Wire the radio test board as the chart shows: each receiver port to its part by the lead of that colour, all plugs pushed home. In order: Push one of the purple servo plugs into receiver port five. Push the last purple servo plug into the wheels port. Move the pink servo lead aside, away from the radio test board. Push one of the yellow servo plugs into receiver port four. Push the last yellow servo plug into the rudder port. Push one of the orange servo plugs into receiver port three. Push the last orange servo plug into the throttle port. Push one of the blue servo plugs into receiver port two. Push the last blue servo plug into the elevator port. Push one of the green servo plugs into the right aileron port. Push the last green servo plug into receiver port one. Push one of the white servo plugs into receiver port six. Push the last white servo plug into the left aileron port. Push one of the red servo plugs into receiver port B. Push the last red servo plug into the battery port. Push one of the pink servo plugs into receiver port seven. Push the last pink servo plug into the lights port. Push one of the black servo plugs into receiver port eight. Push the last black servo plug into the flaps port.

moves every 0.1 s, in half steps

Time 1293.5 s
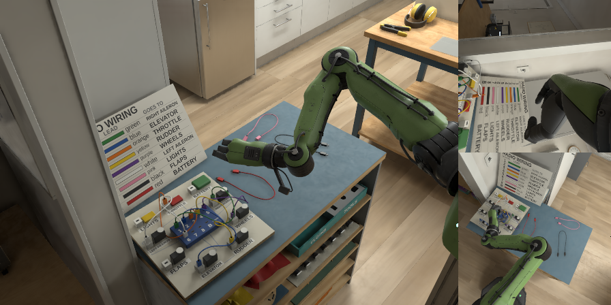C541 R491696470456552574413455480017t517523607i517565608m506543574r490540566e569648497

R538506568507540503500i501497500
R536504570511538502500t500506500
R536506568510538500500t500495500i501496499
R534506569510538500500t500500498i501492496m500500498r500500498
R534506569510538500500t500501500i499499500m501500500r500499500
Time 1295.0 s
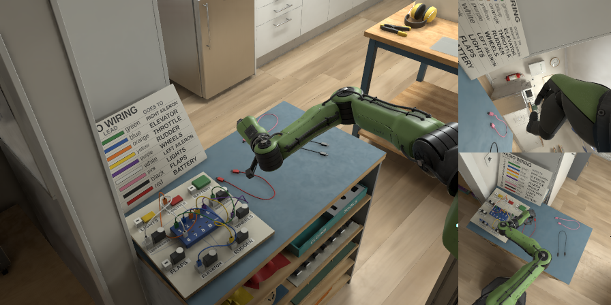C541 R511713514523562575436452559007t517531607i518563608m506543574r490540566e579680500

R494542513478522521500
R492544512478522521500
R490544510478524521500
R490542510479524520500
R488542511481526520500
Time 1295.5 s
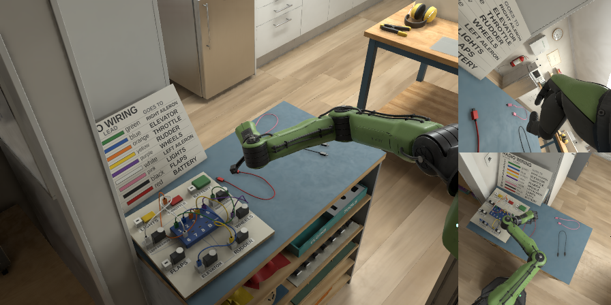C541 R508726517524581554462457582007t517531607i518563608m506543574r490540566e577693494

R488544512481528518500
R488546512481528518500
R488546512483528516500
R488548512483530516500
R488548512483530516500
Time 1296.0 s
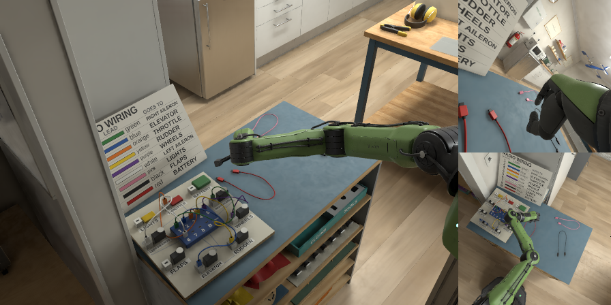C541 R505739519523591533491468594007t517531607i518563608m506543574r490540566e572701486

R488550512483530516500
R486552513482530514500
R487556515482530514500
R487556515482530514500
R486552513484526513500
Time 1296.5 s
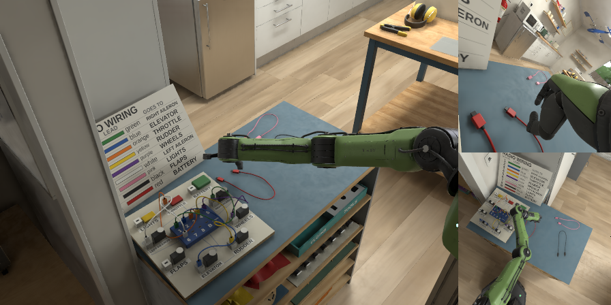C541 R501753522518598512520484597007t517531607i518563608m506543574r490540566e562703477

R488544511486520511500
R493528505491512506500
R498510502496504503500
hold
hold
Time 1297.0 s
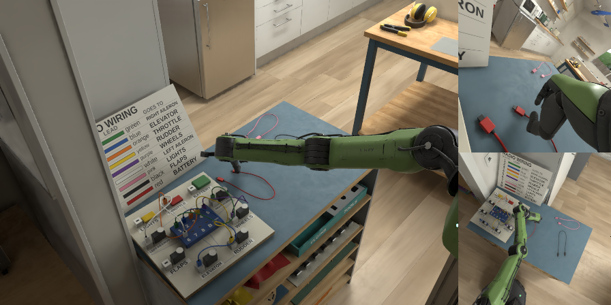C541 R500758523515599506528490596007t517531607i518563608m506543574r490540566e557701473

R494510501498498502500
R488520502497494507500
R484528503497494507500
R488526502497494507500
R492524502497496505500
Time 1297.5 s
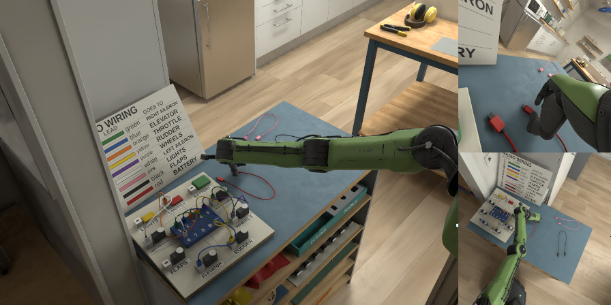C541 R497764524510599504524494597007t517531607i518563608m506543574r490540566e556702471

R496520501499498504500
R500516500
R500512500500500502500
R500506500
hold
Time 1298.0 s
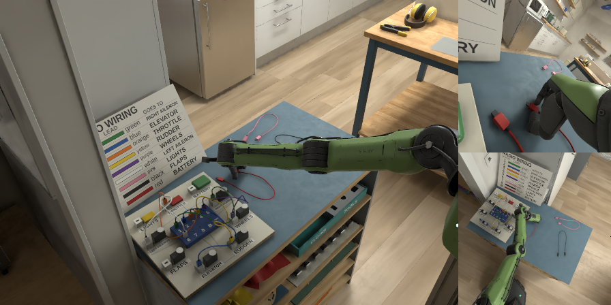C541 R497767524508600503524495597007t517531607i518563608m506543574r490540566e555702470

hold
Rt501505500i501495500
R500500500
Ri500495500
Rt500498499i500499499
Rt500500498i500497498m500500499r500500499
R500502500t500503497i501496497m500500497r500500497
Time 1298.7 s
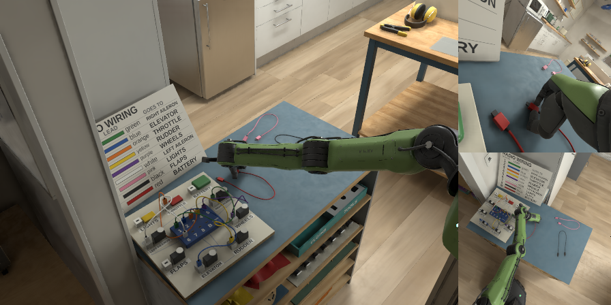C541 R497767524508600503524495597003t518533606i518559608m506543574r490540566e555702470

hold
Ri500497499m500500497r500500497
Rm500500497r500500497
Rm500500497
R500496500i501496499m500500497r500500497
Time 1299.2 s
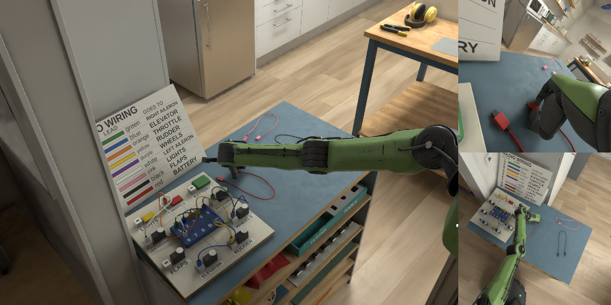C541 R497767524508600503524495597002t518534605i518559607m506543569r490540561e555702470

R500490500m500500497r500501497
R500480500502500498500
R500472500502502498500t500503499m500500497r500501498
R500466500502502498500
R500464500501502496500
